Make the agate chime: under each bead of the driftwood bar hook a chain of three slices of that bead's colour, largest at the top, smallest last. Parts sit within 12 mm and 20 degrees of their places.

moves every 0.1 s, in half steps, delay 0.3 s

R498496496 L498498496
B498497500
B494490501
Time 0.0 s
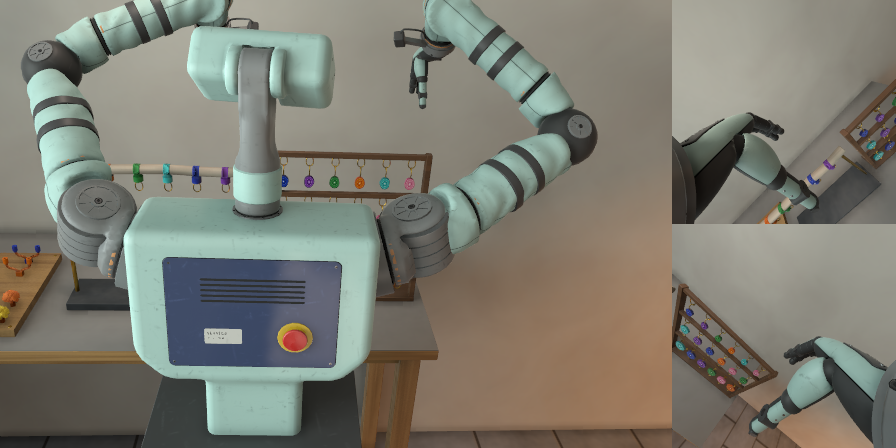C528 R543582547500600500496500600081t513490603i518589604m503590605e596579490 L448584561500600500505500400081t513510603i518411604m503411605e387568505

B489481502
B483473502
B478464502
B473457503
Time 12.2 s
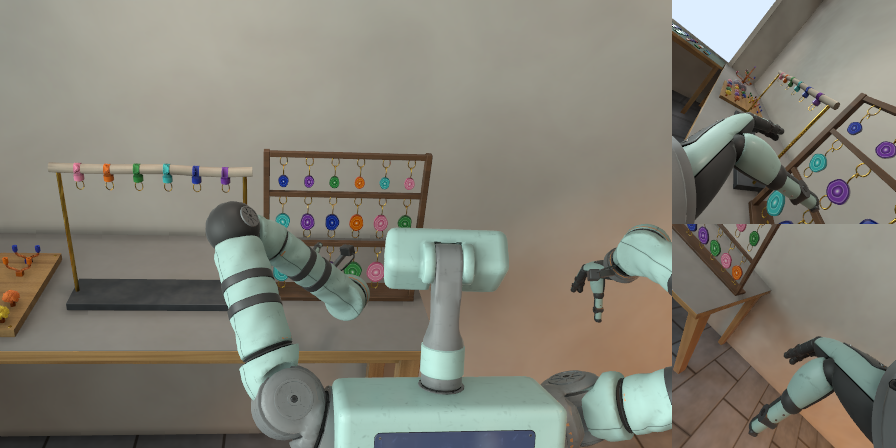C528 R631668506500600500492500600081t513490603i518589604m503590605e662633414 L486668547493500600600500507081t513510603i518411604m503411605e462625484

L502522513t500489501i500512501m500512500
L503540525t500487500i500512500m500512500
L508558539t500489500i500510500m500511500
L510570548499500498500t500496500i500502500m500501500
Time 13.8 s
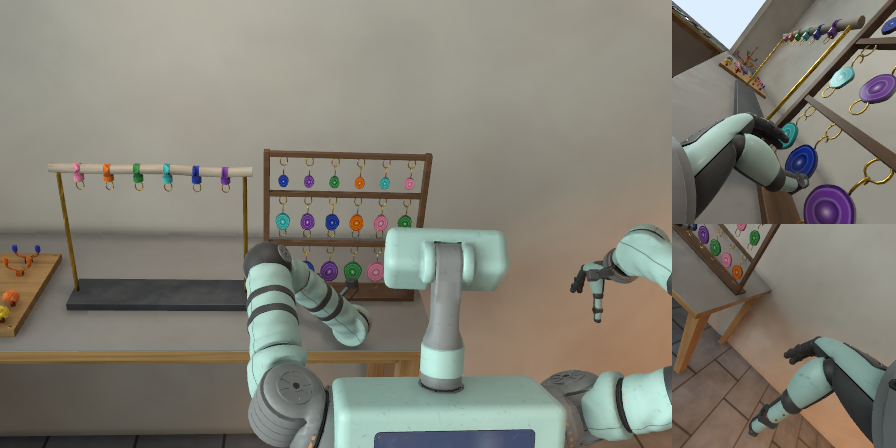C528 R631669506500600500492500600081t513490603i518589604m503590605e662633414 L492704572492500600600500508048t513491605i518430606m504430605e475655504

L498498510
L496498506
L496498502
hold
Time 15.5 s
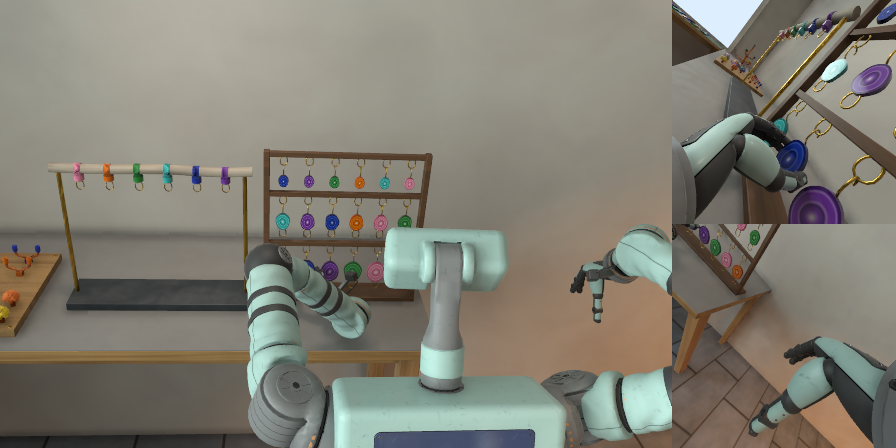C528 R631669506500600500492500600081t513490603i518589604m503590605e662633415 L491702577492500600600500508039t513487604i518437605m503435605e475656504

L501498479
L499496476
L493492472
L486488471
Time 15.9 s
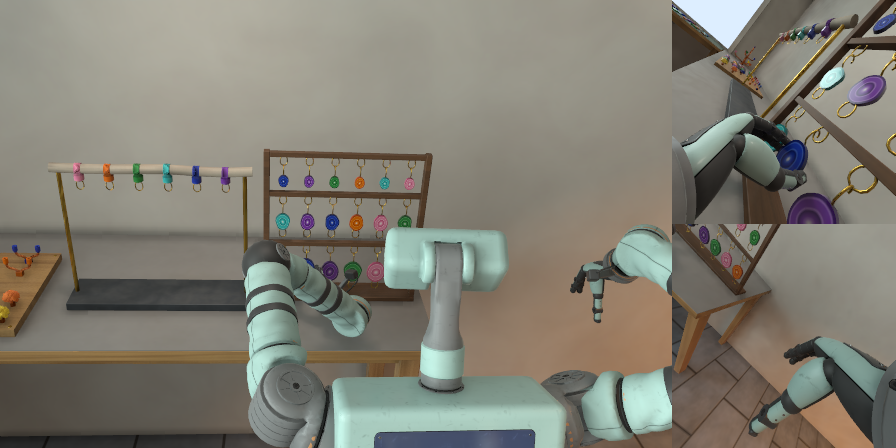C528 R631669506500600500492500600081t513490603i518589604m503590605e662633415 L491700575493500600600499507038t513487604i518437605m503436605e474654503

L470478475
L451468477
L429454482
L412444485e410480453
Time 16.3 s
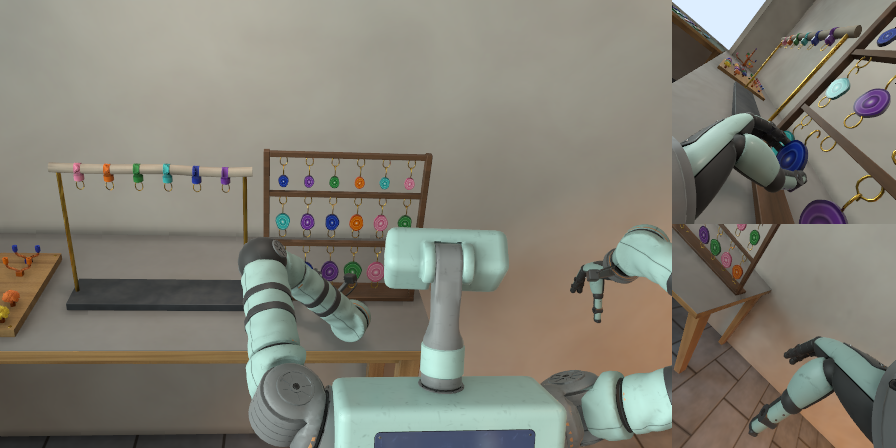C528 R631669506500600500492500600081t513490603i518589604m503590605e662633415 L490699569493500600600500507038t513487604i518438605m503436605e472651502

L406440486e406488444
L404442487e408492436
L407440488e420494432
L408440490e427498429
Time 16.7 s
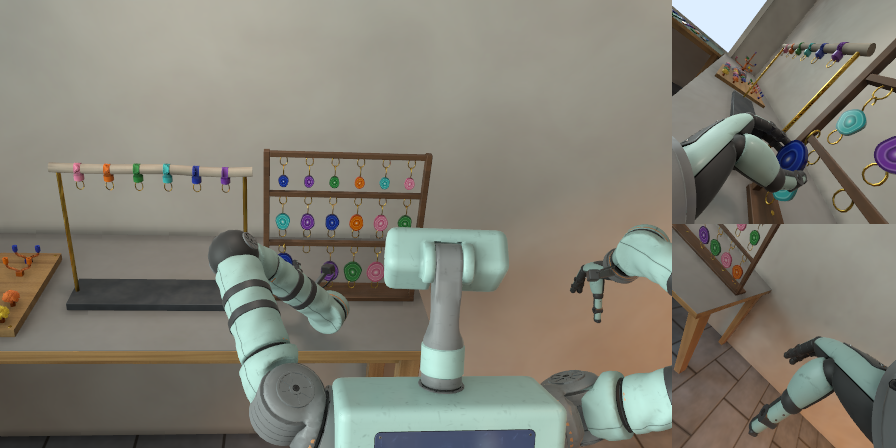C528 R631669506500600500492500600081t513490603i518589604m503590605e662633415 L476690565493500600600499507038t513487604i518438605m503436605e457645494

L406440490e435502427
L407440492e448500430
L415444495
L424450500
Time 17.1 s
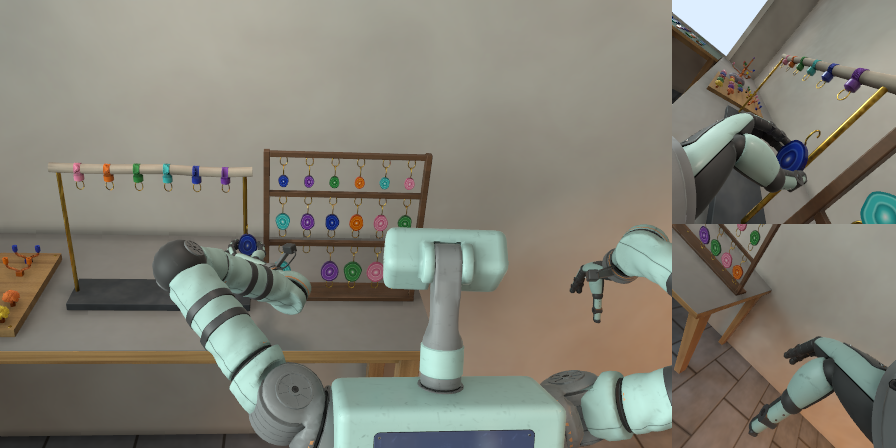C528 R631669506500600500492500600081t513490603i518589604m503590605e662633415 L455677563492500600600499508038t513487604i518438605m503436605e438643478

L437460504e478512469
L453468510
L470480512
L486488513
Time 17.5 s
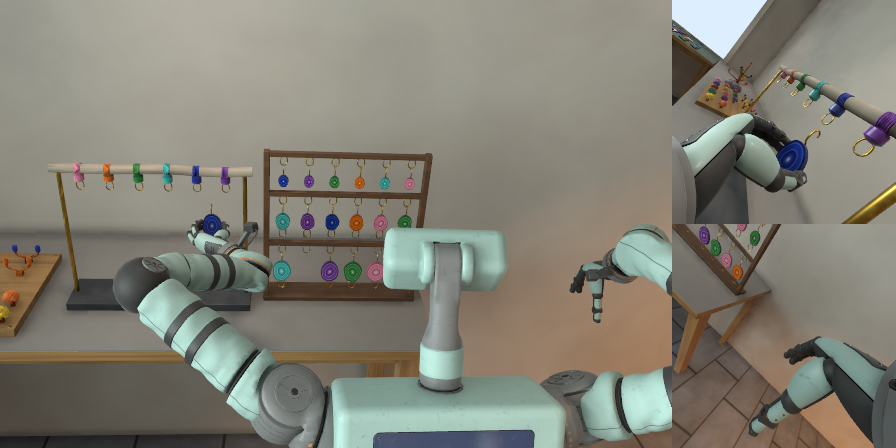C528 R631669506500600500492500600081t513490603i518589604m503590605e662633415 L436666563493500600600499507038t513487604i518438605m503436605e427643463

L495492509
hold
hold
hold
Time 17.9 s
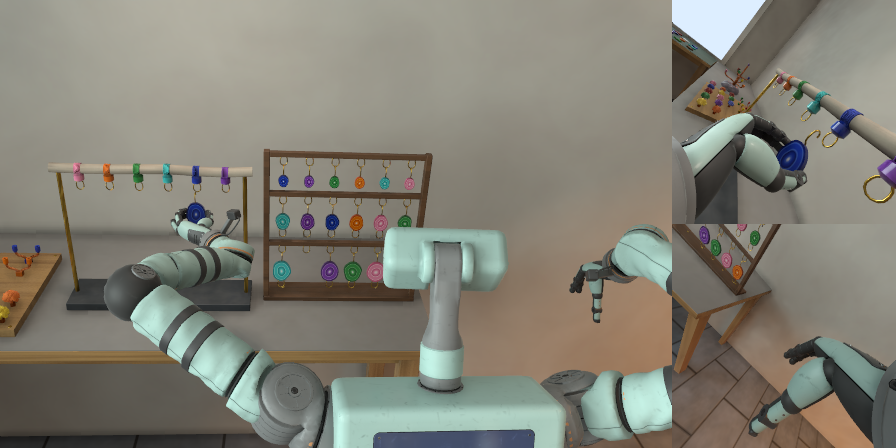C528 R631669506500600500492500600081t513490603i518589604m503590605e662633415 L428661566492500600600499508038t513487604i518438605m503436605e426644461

hold
hold
L504498498
hold
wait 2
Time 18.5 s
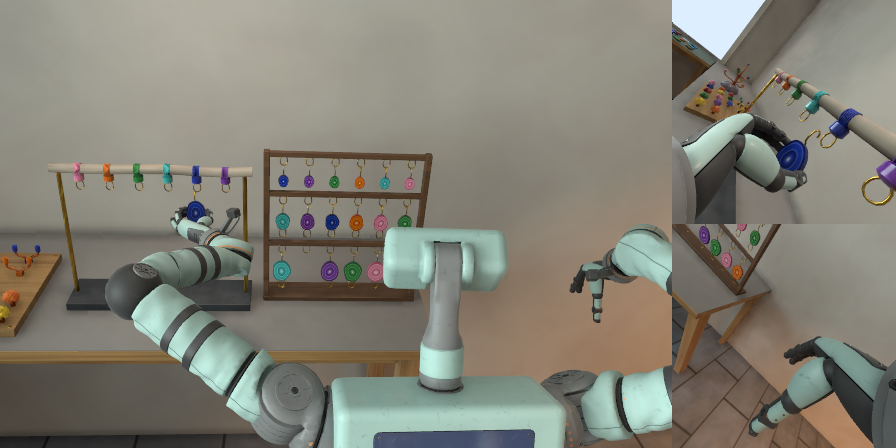C528 R631669506500600500492500600081t513490603i518589604m503590605e662633415 L428661566492500600600499508038t513487604i518438605m503436605e426644461

L500494509
L500494518501500502500
L500496518
L499496516
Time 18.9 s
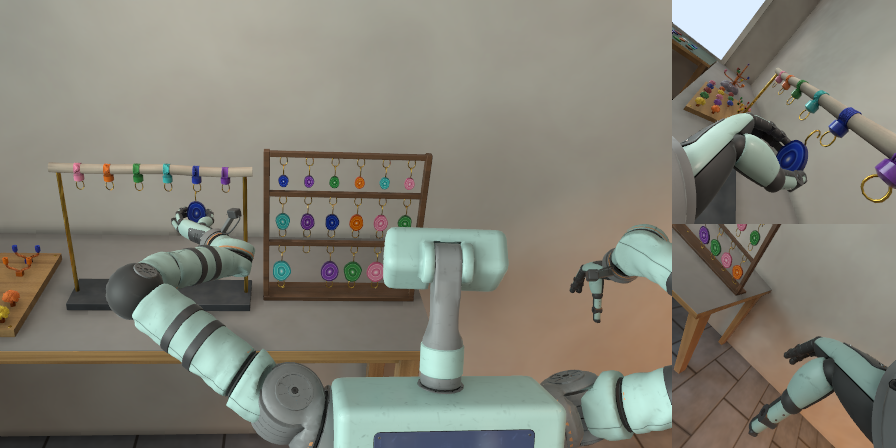C528 R631669506500600500492500600081t513490603i518589604m503590605e662633415 L428661567492500600600499508038t513487604i518438605m503436605e426644461

L499498512
L499500507
L499506503
L502510499t502485498i499508498m501506499
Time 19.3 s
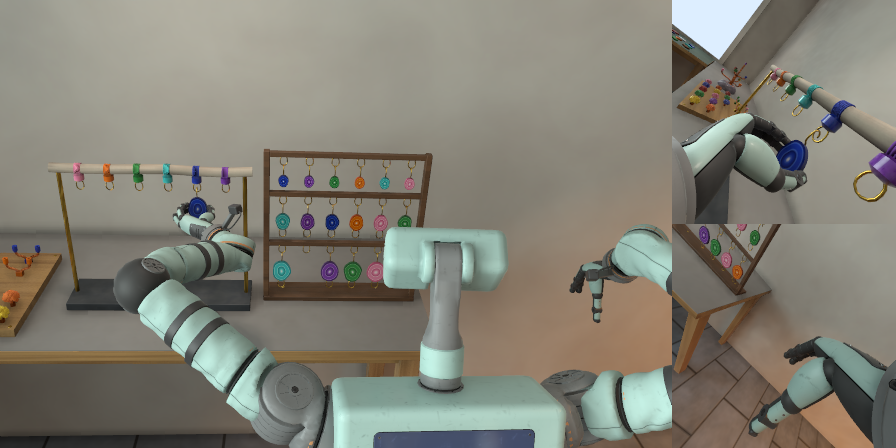C528 R631669506500600500492500600081t513490603i518589604m503590605e662633415 L428661571492500600600500508038t513487604i518438605m503436605e428644465

L502508499
L499504498
hold
L501498497
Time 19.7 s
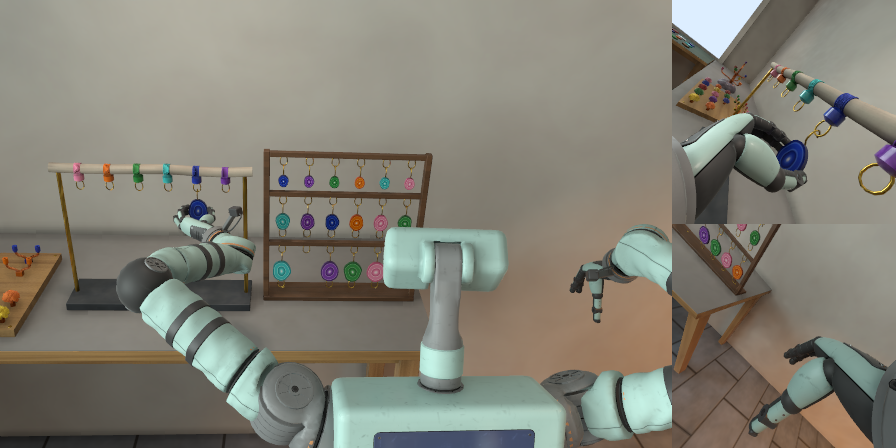C528 R631669506500600500492500600081t513490603i518589604m503590605e662633415 L428663572492499600600500508038t513487604i518438605m504436605e429644466

hold
hold
Lt500489498i499506499m500504499
L500496496t500496500i500502500m500501500
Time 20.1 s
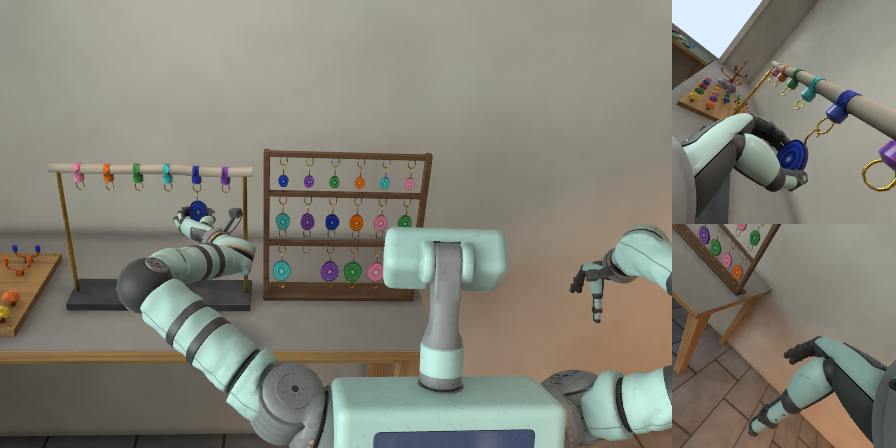C528 R631669506500600500492500600081t513490603i518589604m503590605e662633415 L428664572492500600600500508038t514487604i518438605m504436605e429645467

Lt500501500i500499500m500499500
Lt500501500i500499500m500499500
Lt500501500i500498500m500498500
Lt500502500i500498500m500497500
Lt500504500i500495500m500495500
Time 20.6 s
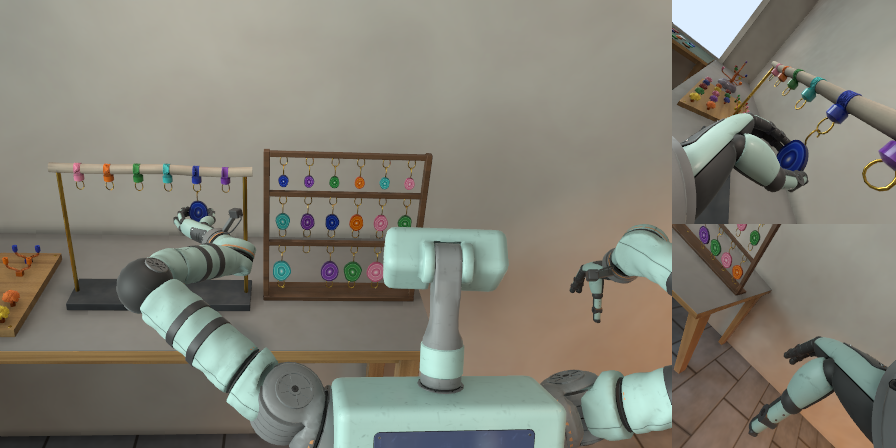C528 R631669506500600500492500600081t513490603i518589604m503590605e662633415 L428664572492500600600500508040t514488605i518437605m504435605e428645467

Lt500503500i500495500
hold
Lt499500500i500498500
hold
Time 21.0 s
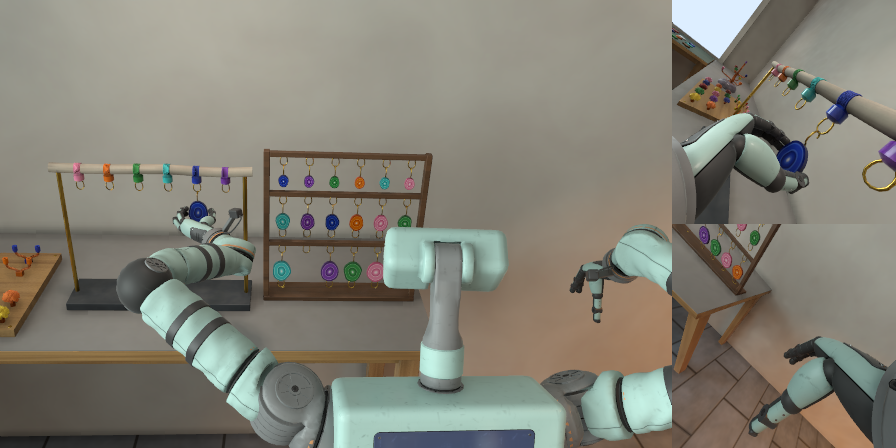C528 R631669506500600500492500600081t513490603i518589604m503590605e662633415 L428664572492500600600500508045t514491605i518434605m504432605e428645467

L500498496
L501498493
L502496490
L500496487
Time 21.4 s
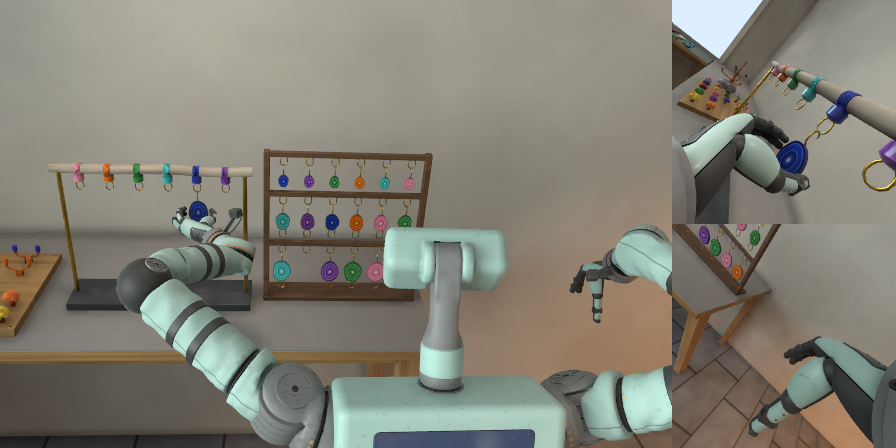C528 R631669506500600500492500600081t513490603i518589604m503590605e662633415 L428664572492500600600500508050t513492604i518430605m504429605e429645467

L502496481
L504496476
L508500471
L515504468
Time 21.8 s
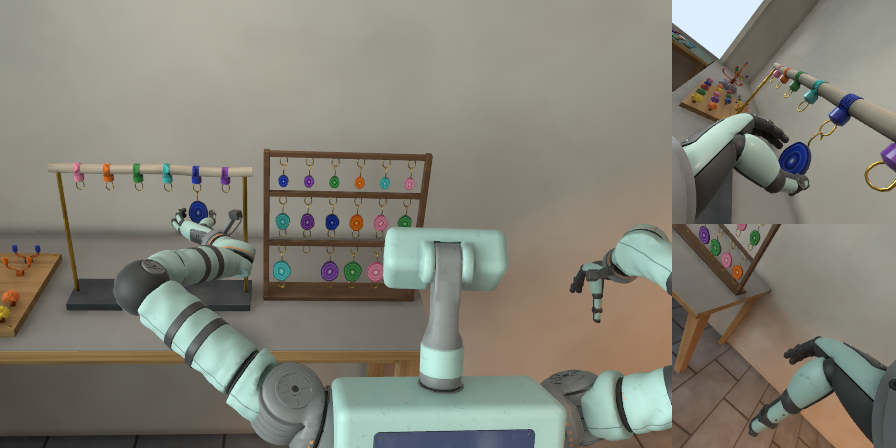C528 R631669506500600500492500600081t513490603i518589604m503590605e662633415 L428664570492500600600500508050t513492604i518430605m504429605e428645465

L530512474
L547520482
L564530491
L580536499e535496558
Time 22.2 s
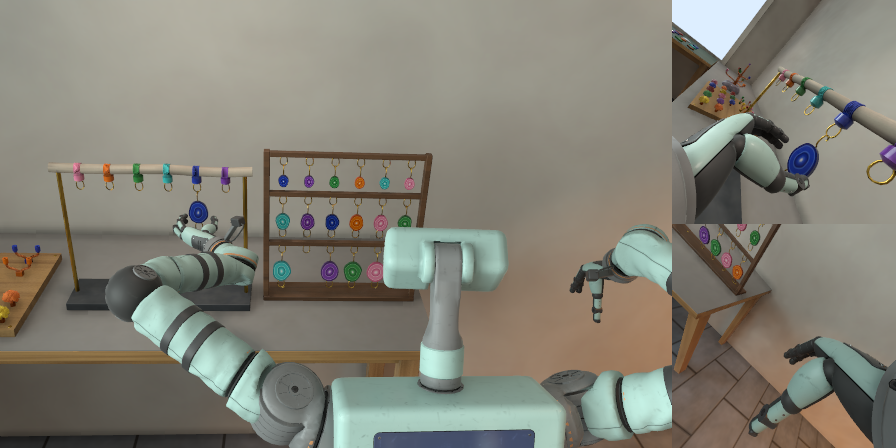C528 R631669506500600500492500600081t513490603i518589604m503590605e662633415 L431665564492499600600500508050t513492604i518430605m504429605e426645462

L586540502
L587540504
L585540505
L585540505
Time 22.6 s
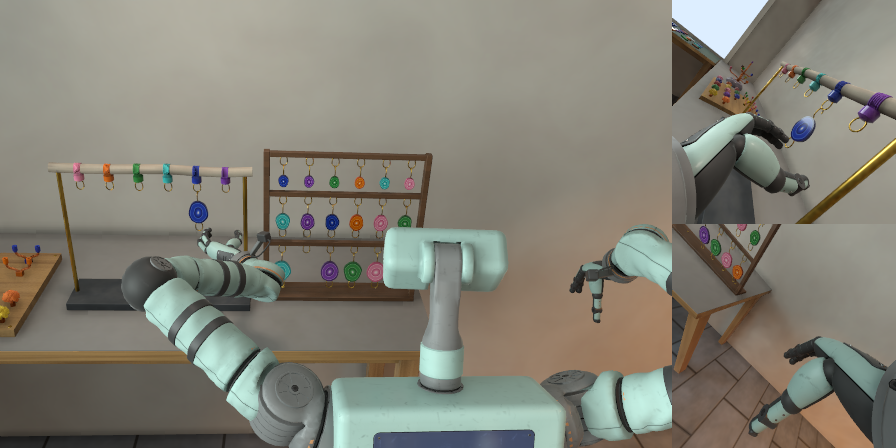C528 R631669506500600500492500600081t513490603i518589604m503590605e662633415 L446673563492499600600500508050t513492605i518430605m504429605e430645469

L585540505
L584540503e563522560
L584538503e568524556
L587538504
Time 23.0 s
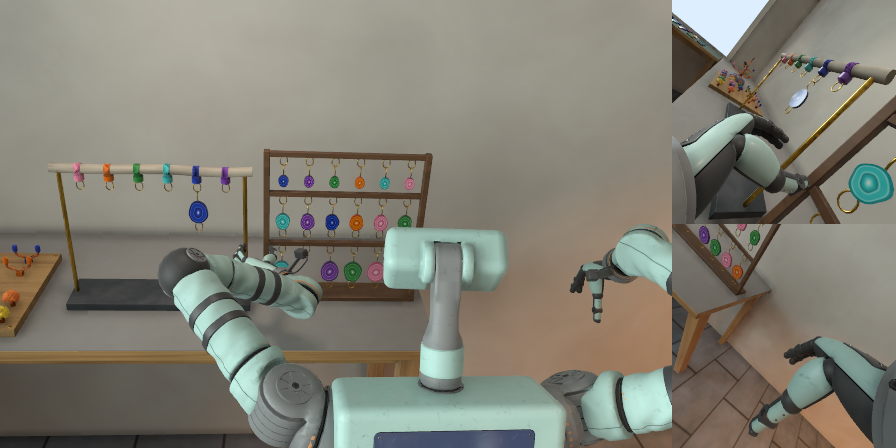C528 R631669506500600500492500600081t513490603i518589604m503590605e662633415 L466683564492499600600500508050t513492604i518430605m504429605e440649484

L584540503497500499500
L582542504
L577536507
L568532511
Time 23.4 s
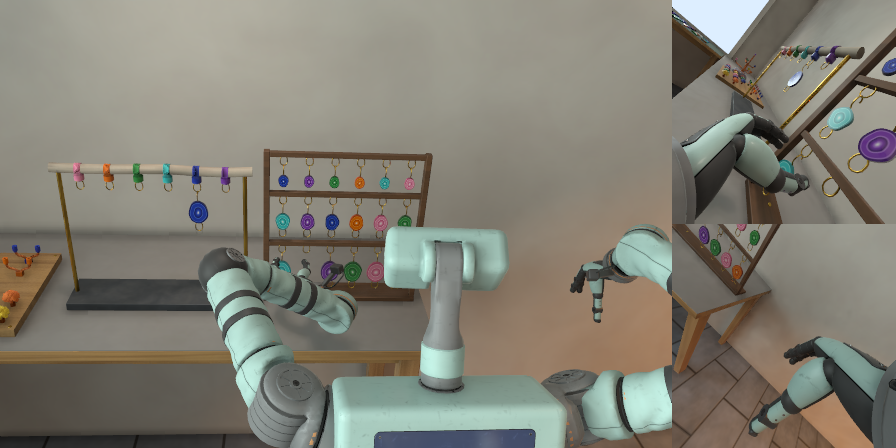C528 R631669506500600500492500600081t513490603i518589604m503590605e662632414 L485692566492500600600500508050t513492604i518430605m504429605e455655497

L554526514
L539518516
L524510517
L511504517
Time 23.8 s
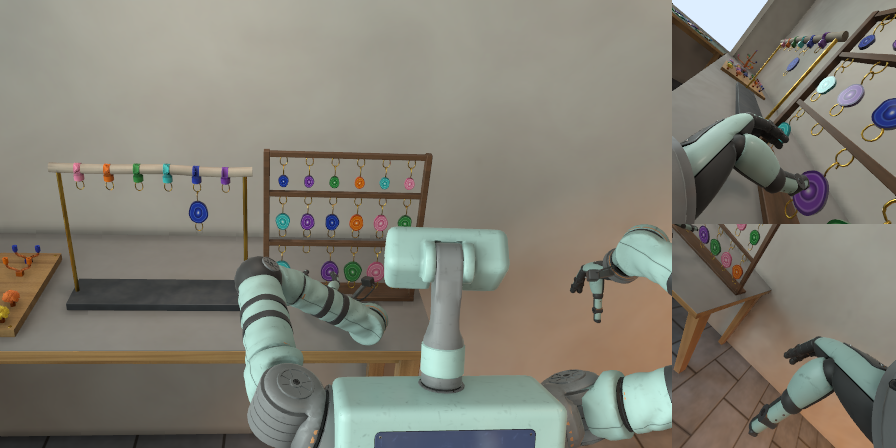C528 R631669506500600500492500600081t513490603i518589604m503590605e662632415 L501701569492501600600500508050t513492604i518430605m504429605e470664504

L502500517
L497496517
L496496515
L495496513
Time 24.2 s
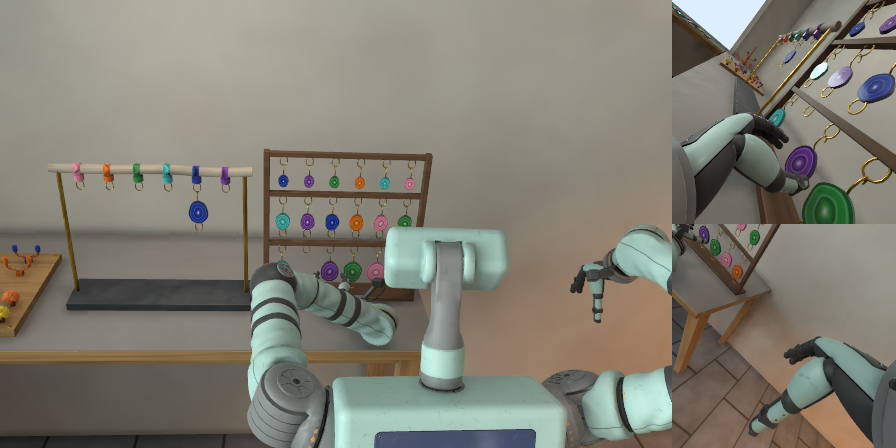C528 R631669506500600500492500600081t513490603i518589604m503590605e662632415 L506703573492501600600500508050t513492604i518430605m504429605e477668506

L497496508
L498496505
hold
hold
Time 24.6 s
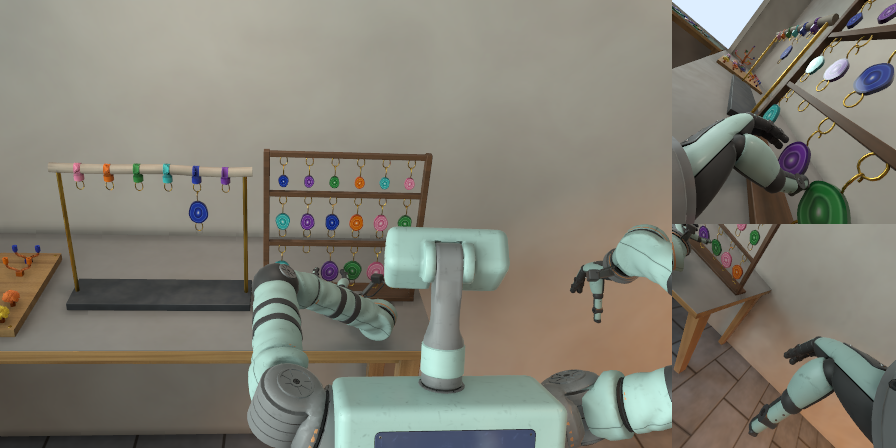C528 R631669506500600500492500600081t513490603i518589604m503590605e662632415 L506703577492501600600500508050t513492604i518430605m504429605e478668506

hold
hold
hold
L496496497
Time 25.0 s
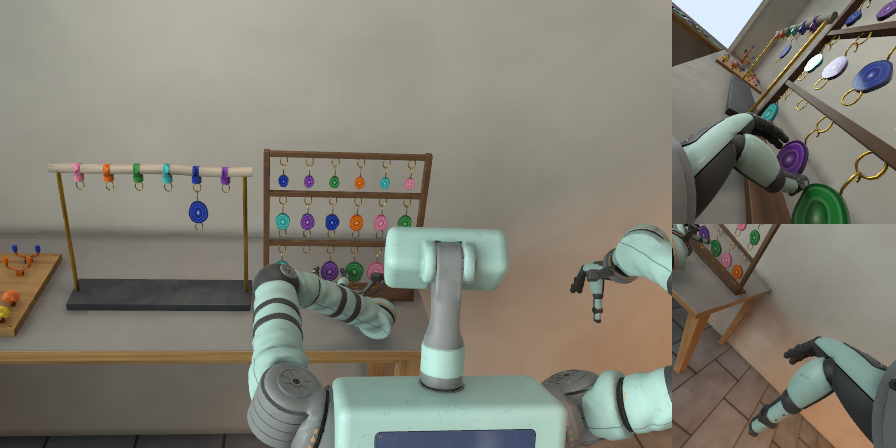C528 R631669506500600500492500600081t513490603i518589604m503590605e662632415 L506703578492501600600500508050t513492604i518430605m504429605e479668506

hold
hold
hold
L498498496502500499500t500495500i500505500m500505500
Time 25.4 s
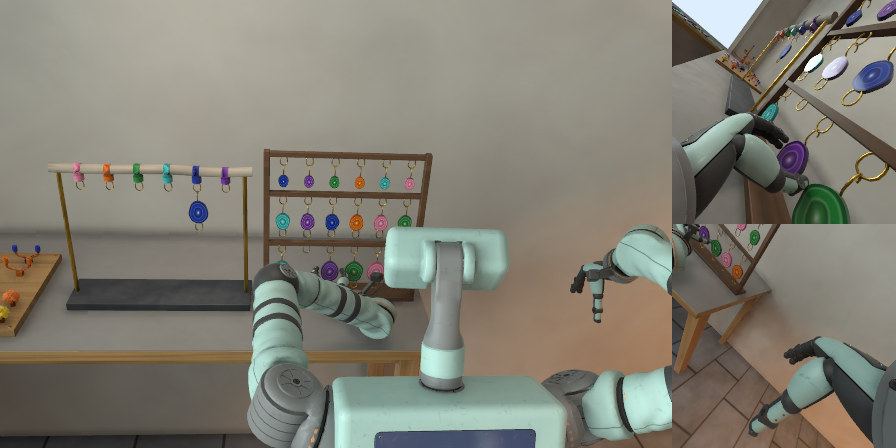C528 R631669506500600500492500600081t513490603i518589604m503590605e662632415 L506703578492501600600500508050t513492604i518430605m504429605e479668506

hold
Lt500495500i500505500m500505500
Lt500496500i500505500m500505500
Lt500501500i500505500m500502500
Lt500497500i500501500m500501500
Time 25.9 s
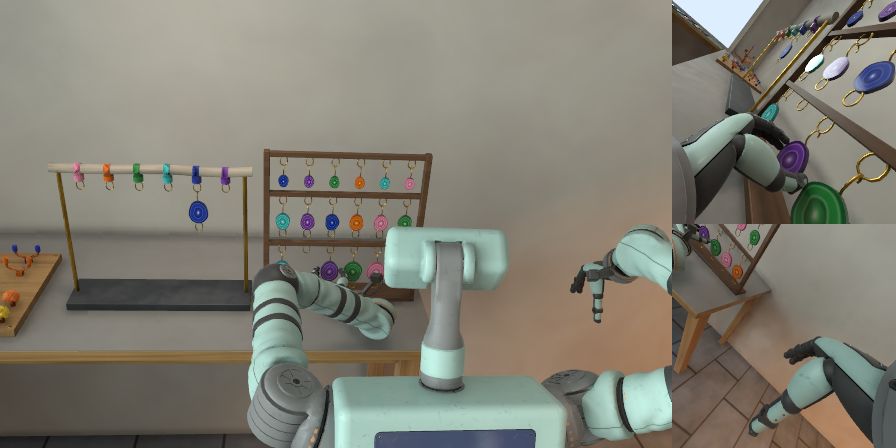C528 R631669506500600500492500600081t513490603i518589604m503590605e662632415 L506703578492500600600500508043t513489605i518433605m504433605e478669506

L501490497t500491499i500503499m500501499
L500482496t500485498i500506499m500503499
L499482494t501486498i500508499m500504499
L498484492t501486498i500509499m500506499
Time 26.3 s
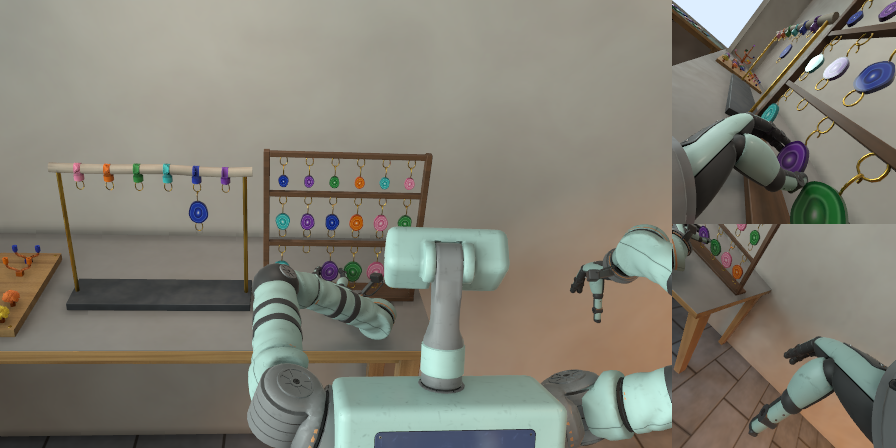C528 R631669506500600500492500600081t513490603i518589604m503590605e662632415 L506703578492500600600500508041t513489605i518436605m504435606e478669506

L498490487
L498494483
L500496478
L498496474
